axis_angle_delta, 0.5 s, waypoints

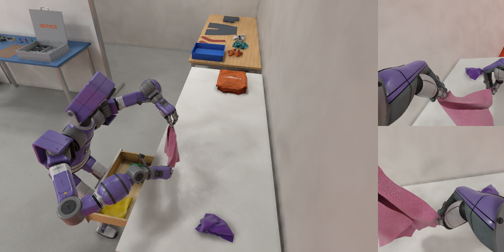R 568 -15 992, -4 75 -66, 100 6 0, 0, tips 14 43 124, 22 50 126, 4 46 125, -12 47 122. L 550 112 1194, 29 -3 -96, -87 41 -28, 0, tips 16 -44 125, 22 -53 127, 3 -45 125, -12 -47 122. Base. Camera 864 -721 1956, -19 73 -66, 96 27 2

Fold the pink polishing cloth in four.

right position: 0.8 -3.3 2.3; rotation: -0.96 -0.09 0.25 10.9; thumb: 0.5 3.5 -1.9; index: -0.3 -2.3 -1.2; middle: 0.0 -0.9 -0.6; ring: 0.0 0.0 0.0
left position: -2.1 0.8 -1.7; rotation: -0.38 0.42 0.82 10.4; thumb: 0.4 -3.9 -2.1; index: -0.4 2.6 -1.3; middle: 0.3 0.9 -0.6; ring: 0.0 -0.1 0.0
base: -0.1 0.0 0.0
